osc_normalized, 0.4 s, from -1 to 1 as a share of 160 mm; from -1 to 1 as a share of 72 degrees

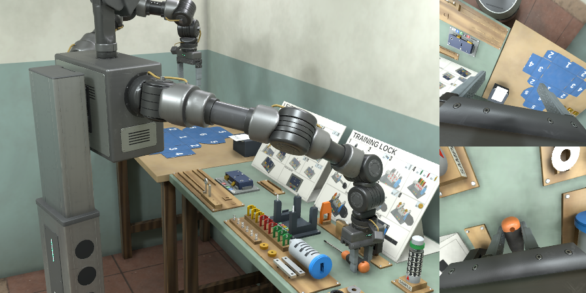R 426 -696 812, 0 0 -100, -97 26 0, 33. L 561 293 1159, 0 0 -100, 0 100 0, 110. Base. Camera -724 -1514 1609, 59 74 -31, 78 -62 0

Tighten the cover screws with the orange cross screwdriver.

[-0.002, 0.000, 0.075, 0.000, 0.000, 0.000, 0.59, 0.000, 0.000, 0.000, 0.000, 0.000, 0.000, -1.00, 0.000, 0.000, 0.000]
